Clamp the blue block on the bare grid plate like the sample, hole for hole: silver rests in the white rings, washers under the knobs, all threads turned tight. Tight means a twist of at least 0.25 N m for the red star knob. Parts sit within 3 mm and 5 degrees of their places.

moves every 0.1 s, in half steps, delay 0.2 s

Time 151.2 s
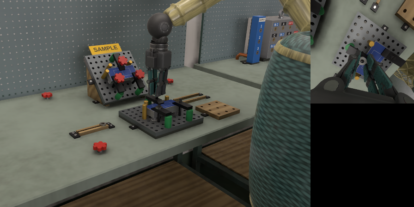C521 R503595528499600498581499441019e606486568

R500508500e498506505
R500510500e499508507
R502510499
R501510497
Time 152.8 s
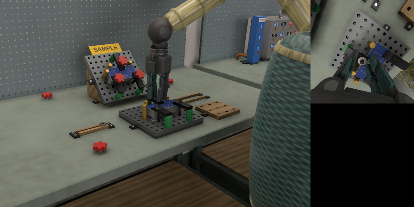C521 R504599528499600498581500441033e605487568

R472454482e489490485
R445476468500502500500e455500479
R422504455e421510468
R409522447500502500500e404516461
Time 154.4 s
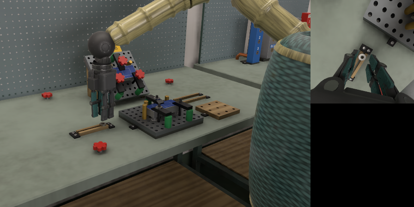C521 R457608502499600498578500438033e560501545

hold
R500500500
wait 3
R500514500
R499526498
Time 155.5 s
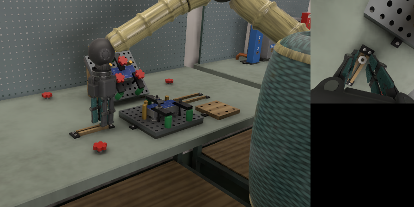C521 R457614502498600498578500437033e558503545

R500504500
R502502499500500500490
R500502500500500500467
Re499504503
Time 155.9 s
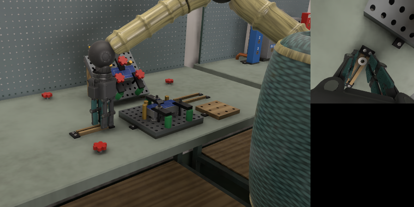C521 R457615502498600498578500437033e558503545

hold
hold
hold
hold
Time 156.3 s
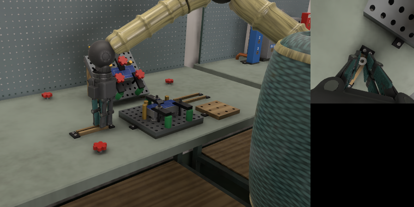C521 R457615502498600498578500437019e558504546

hold
R500490500
R502472499
R512450503e522476505
R528436507e536466512
R553438515e554456521
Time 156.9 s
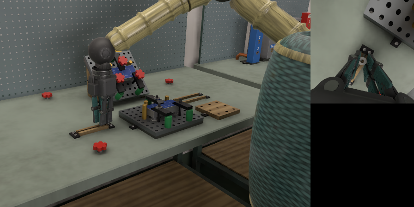C521 R458611502498600498578500438019e559502545

R574448521500498500500e569454530
R587460526e578458534
R592470527499498498500e580462535
R594476527e580468535
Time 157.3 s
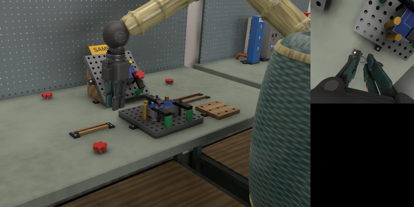C521 R470599506497600498579501438019e571493550

R596482526501498497500e582472534
R597484528501498497500
R598486529499498498500
R596486530499498498500
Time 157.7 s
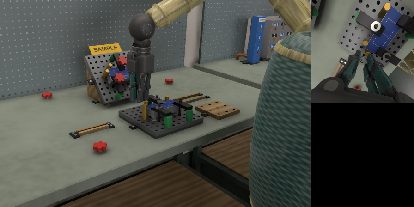C521 R491594511498600498579501439019e589485557

R595486528e590486531
R591488526501498497500e587492530
R586492524
R568502519499498498500
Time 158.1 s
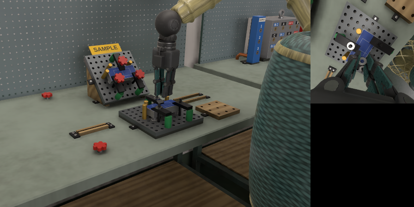C521 R512591518498600498580501440019e609480564

R546510514
R521516508
R505518502
R500514500
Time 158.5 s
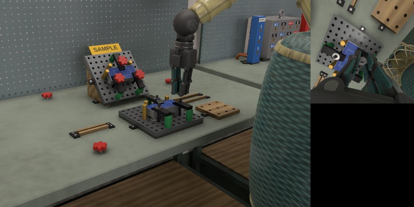C521 R524591521498600498581500441019e624480568

R500508500
hold
hold
R499500498
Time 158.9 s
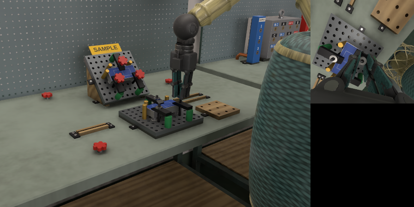C521 R525594522499600498581500441019e623480568

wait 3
R500502500
R500504500
R499506498
R499506498
R500508500
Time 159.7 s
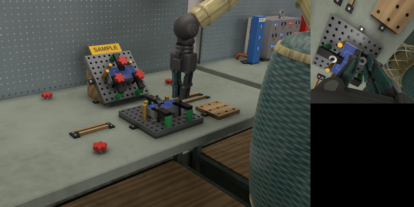C521 R525595522498600498581500441019e623480568

R500510500
R499512498
R499512498
R500510500
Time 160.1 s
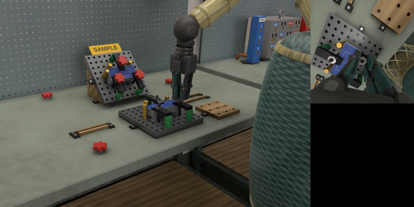C521 R525596522498600498581500441019e621481568

R500510500e494508507
Re496508506
hold
hold
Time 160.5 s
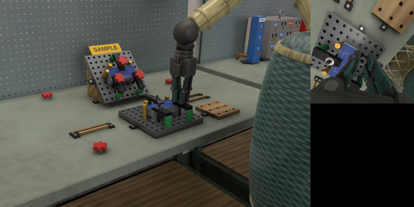C521 R525599522499600498581500441019e620481569

R499500498500500500514
hold
R500500500
hold
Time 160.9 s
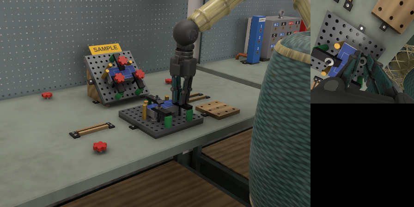C521 R525599522499600498581500441019e620482569

R500492500
R500476500
R500462509
R498452525500498500500
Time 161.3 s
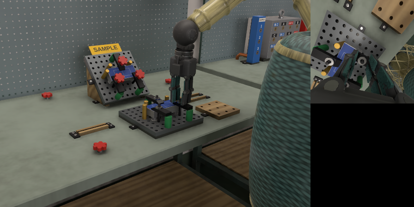C521 R525599522499600498581500441033e620482569

R496460553500496500500e537510518
R494482582500496500500e537526531
R495500602500496500500e532534536
R495506606502496499500e528536536
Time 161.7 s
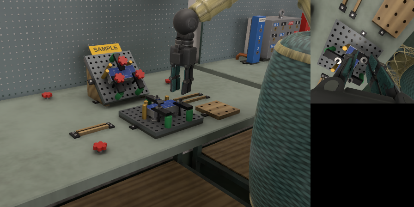C521 R525589528498600498582500442033e627481570

R494510605502496499520e524536533
R494512605502496499500e521536530
R493512607500496500500
R495512606500496500500
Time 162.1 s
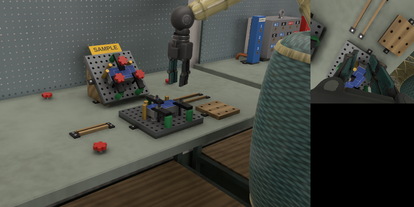C521 R523590550499600498583500445039e634489578

R494512605502496499500
R494512605503496501500e507534523
R494512605503494501500e507536523
R494512605e501534522
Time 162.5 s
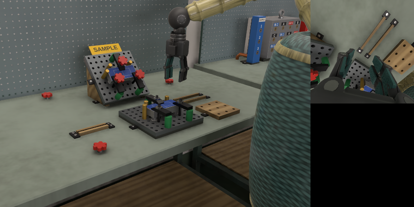C521 R522592571499600497585499447053e637497584

R492512605502496499500e496532520
R491512604502496499500e492532517
R494512605502496499500e490532516
R494514605501496502500e485532516
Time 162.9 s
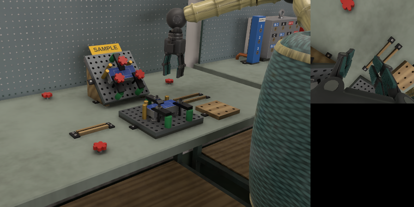C521 R521595597499600497587500450053e637505589

R493518603501494502500e483532515
R493522598e476538515
R494526587502496499500e475536514
R494528567e479532512
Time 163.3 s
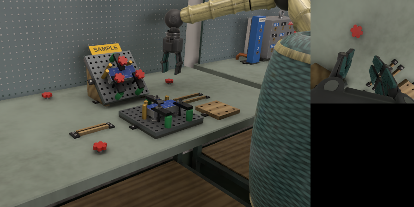C521 R520599620499600497589500454053e634512593

R496526544503498501500
R497522521
R497516508
R496510502
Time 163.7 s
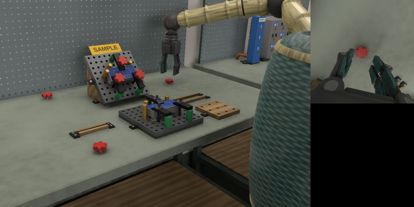C521 R519605635499600497590500456053e630520595

hold
hold
R499500498
hold
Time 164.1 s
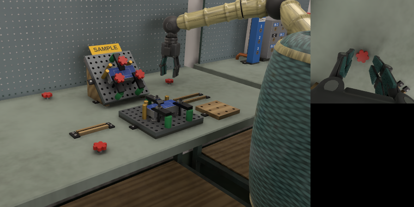C521 R519607637499600498590500456053e629521596

hold
hold
R500510500500498500500
R501522502
R501530502
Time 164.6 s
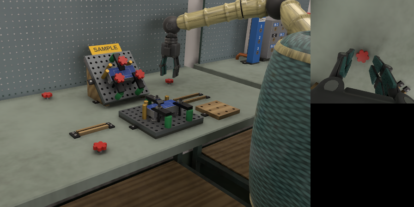C521 R519607637499600498590500456053e629521596

R500532500
R500524500
R500516500
R500508500
